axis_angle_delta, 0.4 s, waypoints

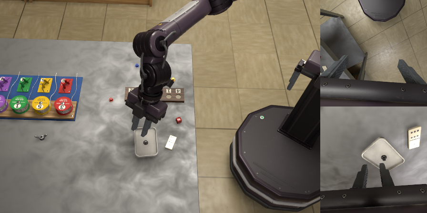R 618 -431 50, 36 0 -93, 0 100 0, 26. L 370 -61 254, 0 0 -100, 0 100 0, 110. Camera 1025 -93 958, -47 -31 -83, -58 81 3

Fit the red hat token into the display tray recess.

right position: -4.8 -14.7 0.0; rotation: 0.02 -1.00 0.00 7.8
left position: 0.0 0.0 0.0; rotation: -0.28 -0.96 0.03 0.1
